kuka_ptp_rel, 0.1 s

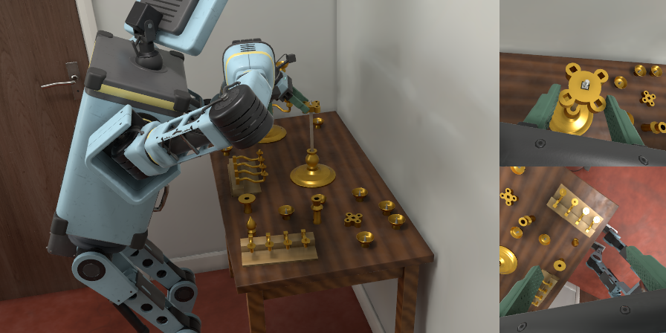R joints 148 42 -94 127 -59 90 -51, 338 -150 383, 0 0 -100, -70 -71 0, 110. L joints 58 27 -18 125 29 -100 24, 550 225 269, 69 -13 -71, -18 -98 1, 58. Torso joints 432. Base. Camera 178 -1474 1055, 9 86 -50, 99 -15 -8

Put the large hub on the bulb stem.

L: PTP_REL {A1 -2.30, A2 0.23, A3 -0.34, A4 -0.34, A5 -1.20, A6 2.50, A7 -0.26}
L: GRIP(47.8)
